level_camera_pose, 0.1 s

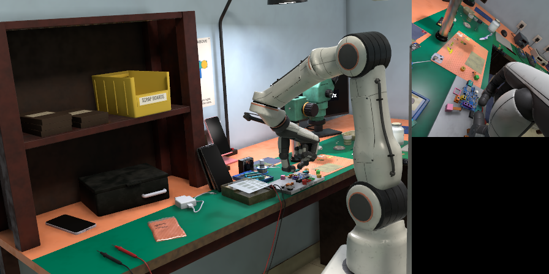R 270 510 1609, 4 100 2, 82 -4 56, 4, tips 24 48 155, 25 83 157, 9 64 89, -14 60 80, -31 59 72. Camera 560, -2 22 97, 100 8 0
R567627652504600502582496556004t500500500i500500500m500500500r500500500l500500500

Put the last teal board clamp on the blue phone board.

R569628652504600504576495565000t501510496i502491496m500499500r500501499l501500501
